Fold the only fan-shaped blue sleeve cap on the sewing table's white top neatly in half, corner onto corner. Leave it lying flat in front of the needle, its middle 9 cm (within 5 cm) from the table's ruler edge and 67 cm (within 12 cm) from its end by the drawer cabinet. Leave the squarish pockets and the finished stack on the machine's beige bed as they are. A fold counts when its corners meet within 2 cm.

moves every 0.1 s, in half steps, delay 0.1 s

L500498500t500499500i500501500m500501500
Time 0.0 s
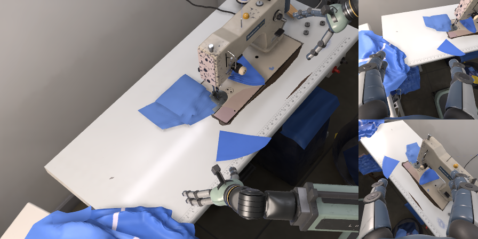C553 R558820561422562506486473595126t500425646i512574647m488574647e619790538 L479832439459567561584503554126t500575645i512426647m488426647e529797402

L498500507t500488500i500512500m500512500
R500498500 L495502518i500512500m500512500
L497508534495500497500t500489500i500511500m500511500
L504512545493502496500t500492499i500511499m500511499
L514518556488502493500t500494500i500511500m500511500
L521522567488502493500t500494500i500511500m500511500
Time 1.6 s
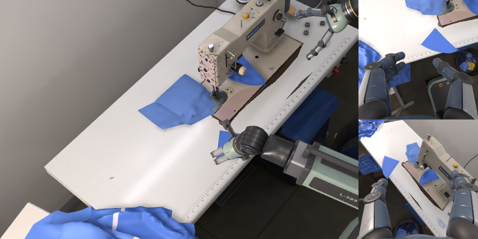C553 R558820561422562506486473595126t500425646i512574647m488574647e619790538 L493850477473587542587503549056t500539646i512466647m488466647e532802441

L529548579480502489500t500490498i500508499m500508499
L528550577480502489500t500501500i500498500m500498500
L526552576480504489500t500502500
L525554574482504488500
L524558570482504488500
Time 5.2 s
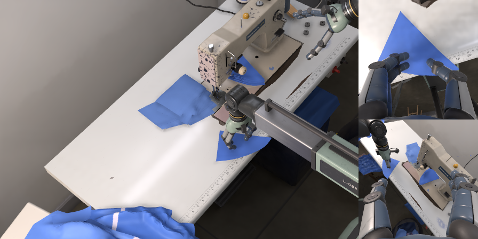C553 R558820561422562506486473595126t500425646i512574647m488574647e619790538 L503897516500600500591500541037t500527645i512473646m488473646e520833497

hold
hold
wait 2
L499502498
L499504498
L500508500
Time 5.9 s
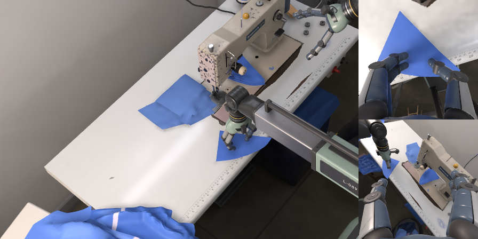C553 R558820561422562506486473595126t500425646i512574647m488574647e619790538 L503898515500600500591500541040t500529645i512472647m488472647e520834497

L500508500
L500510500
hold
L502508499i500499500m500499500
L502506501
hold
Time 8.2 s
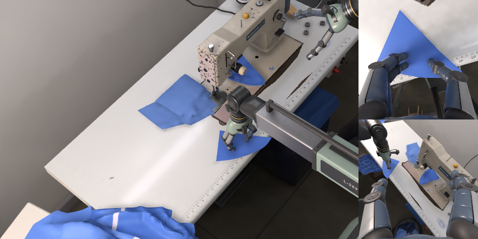C553 R559820561422562506486473595126t500425646i512574647m488574647e619790538 L503898516498600499591502541038t500527645i512473646m488473646e521834498

Lt500493498i500506499m500506499
Lt500494499i500505499m500505499
Li500505499m500505499
Lt500496500i500504500m500504500
L502506499i500503500m500503500
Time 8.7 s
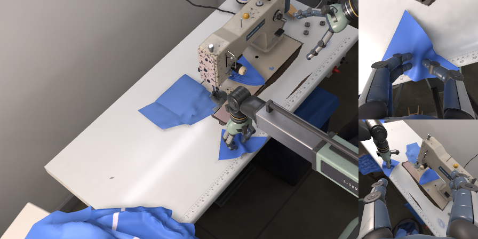C553 R559820561422562506486473595126t500425646i512574647m488574647e619790538 L502899515498600499591502541019t500517643i512481644m488481644e521835498

Lt500497499i500503500m500503500
Li500503500m500503500
Lt500497500
L500508500
Li500501501m500501501
Lt500498500i500502501m500502501
hold
L500506500t500498500i500502501m500502501
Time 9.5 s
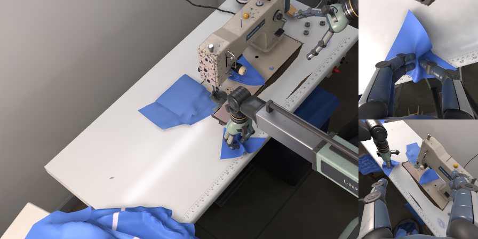C553 R559820561422562506486473595126t500425646i512574647m488574647e619790538 L503899516498600499591502541007t500511643i512488644m488487644e521835498

Lt500498500
Lt500498500i500501501m500501501
Li500502500m500502500
L502508499t500498499
hold
L502506499
Lt500498500
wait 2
L502494499
L502482501t500498499i500502500m500502500
L504468505
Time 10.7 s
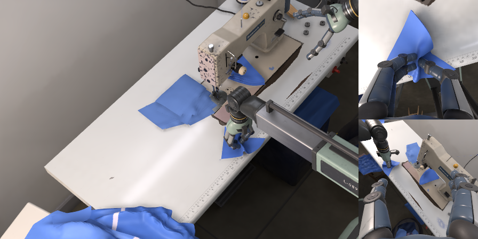C553 R559820561422562506486473595126t500425646i512574647m488574647e619790538 L503899516498600499591502541002t500509643i512490644m488490644e521835498

L505458509501500498500t500497499
L506456513507496490500i500502500
L507456517516492477500
L509456523522488469500m500502500
L512454528526488466500t500497499i500503499m500503500
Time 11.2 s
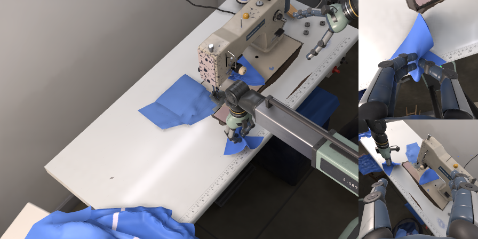C553 R558820561422562506486473595126t500425646i512574647m488574647e619790538 L504891518504600503590495543001t500508643i512490645m488491644e519828498

L516456533526488466500
L518458534526488466500
L519460538526488466500t500496499i500503499m500503499
L520462542526488466500
L521466544526488466500
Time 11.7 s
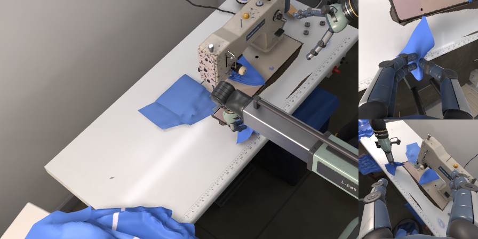C553 R558820561422562506486473595126t500425646i512574647m488574647e619790538 L508882525527593523581465547000t500508643i512491645m488491645e509824494

L523470543526488466500i500504499m500503499
L520474540526488466500t500496498
L519478538526488466500
L519482536526488466500t500495498m500504499
L518486532526488466500
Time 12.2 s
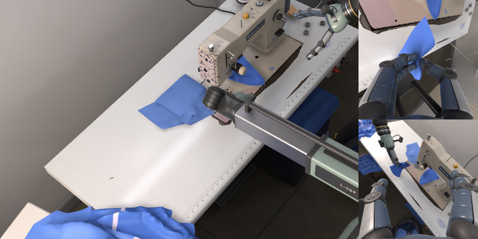C553 R558820561422562506486473595126t500425646i512574647m488574647e619790538 L513875535547577543564437544000t500508644i512491645m488491645e503826493

L514490527526488466500
L510492522526488466500
L509496516526488466500
L507498510526488466500
L504500505526488466500i500504499
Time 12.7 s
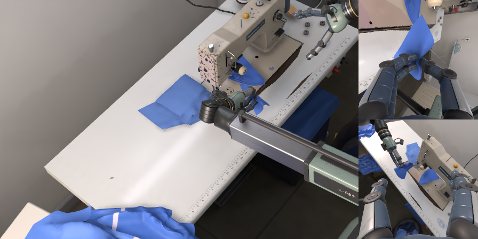C553 R558820561422562506486473595126t500425646i512574647m488574647e619790538 L516872542559553561541415534000t500508644i512491645m488492645e500837489

L501502502524488466500
L501500502516492477500
hold
hold
hold
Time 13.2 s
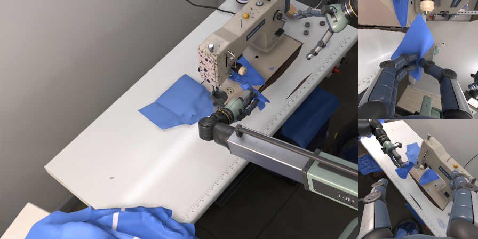C553 R558820561422562506486473595126t500425646i512574647m488574647e619790538 L517872543563531571520405523000t500508644i512492645m488492645e498848485

L499500496
L493500490
L484502480
L472506468
L463512458
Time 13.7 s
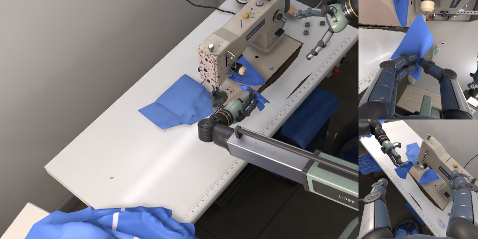C553 R558820561422562506486473595126t500425646i512574647m488574647e619790538 L516872542563531571520405523000t500508644i512492645m488492645e497848484

L457520452
L454528449
L454536449
L457542450499500502500
L460546453492500509500
